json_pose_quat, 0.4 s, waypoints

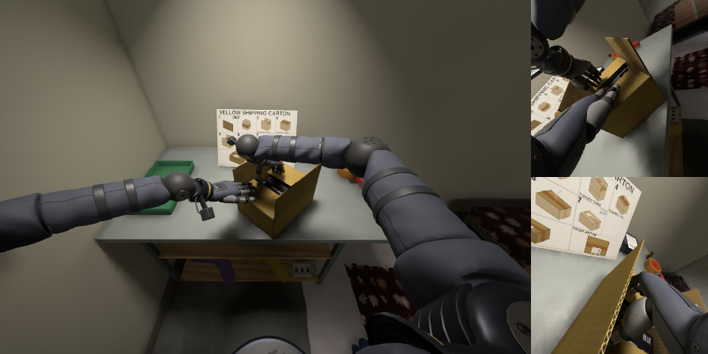R 641 -208 917, 1 -1 -100, 50 -86 1, 88, tips 14 -5 124, 21 97 126, 5 99 126, -13 100 122, -28 100 105. L 527 -49 908, 7 -11 -99, -35 93 -13, 28, tips 56 -104 74, 27 -143 97, 6 -150 106, -18 -145 97, -39 -120 88. Base. Head -19 41. Camera 130 -28 1390, 71 -24 -66, -32 -95 0
{"right": {"position": [0.641, -0.208, 0.917], "rotation": [0.004, 0.965, 0.261, 0.002], "gripper": 0.088, "thumb": [0.014, -0.005, 0.124], "index": [0.021, 0.097, 0.126], "middle": [0.005, 0.099, 0.126], "ring": [-0.013, 0.100, 0.122], "little": [-0.028, 0.100, 0.105]}, "left": {"position": [0.527, -0.049, 0.908], "rotation": [0.027, -0.179, 0.982, -0.059], "gripper": 0.028, "thumb": [0.056, -0.104, 0.074], "index": [0.027, -0.143, 0.097], "middle": [0.006, -0.150, 0.106], "ring": [-0.018, -0.145, 0.097], "little": [-0.039, -0.120, 0.088]}, "base": [0.000, 0.000, 0.000], "head": [-0.328, 0.722]}

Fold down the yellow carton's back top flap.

{"right": {"position": [0.640, -0.207, 0.913], "rotation": [0.002, 0.965, 0.262, 0.001], "thumb": [0.015, -0.006, 0.124], "index": [0.021, 0.099, 0.125], "middle": [0.005, 0.096, 0.126], "ring": [-0.012, 0.100, 0.122]}, "left": {"position": [0.489, -0.079, 0.955], "rotation": [0.095, -0.261, 0.952, -0.130], "gripper": 0.030, "middle": [0.004, -0.154, 0.101], "little": [-0.040, -0.123, 0.085]}}
